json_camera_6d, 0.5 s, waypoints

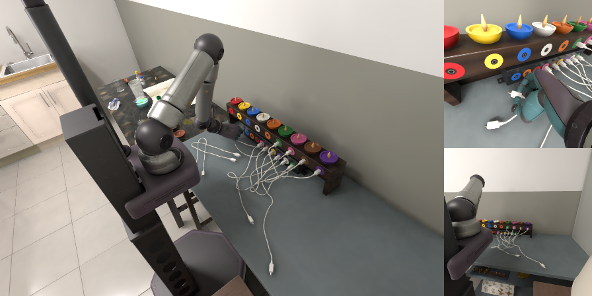R 68 -70 1243, 24 31 92, 97 1 -25, 1, tips 18 35 107, 19 58 109, 6 44 66, -10 40 59, -21 40 53. Base. Camera 801, -13 -75 -65
{"arm": {"position": [0.068, -0.070, 1.243], "rotation": [0.085, -0.951, 0.298, 0.968, 0.007, -0.252], "gripper": 0.001, "thumb": [0.018, 0.035, 0.107], "index": [0.019, 0.058, 0.109], "middle": [0.006, 0.044, 0.066], "ring": [-0.010, 0.040, 0.059], "little": [-0.021, 0.040, 0.053]}, "base": [0.000, 0.000, 0.000]}

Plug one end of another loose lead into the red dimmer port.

{"arm": {"position": [0.115, -0.033, 1.184], "rotation": [0.542, -0.836, 0.082, 0.605, 0.321, -0.729], "gripper": 0.000, "thumb": [0.021, 0.060, 0.089], "index": [0.024, 0.035, 0.091], "middle": [0.007, 0.045, 0.062], "ring": [-0.010, 0.041, 0.057], "little": [-0.021, 0.041, 0.052]}, "base": [0.000, 0.000, 0.000]}
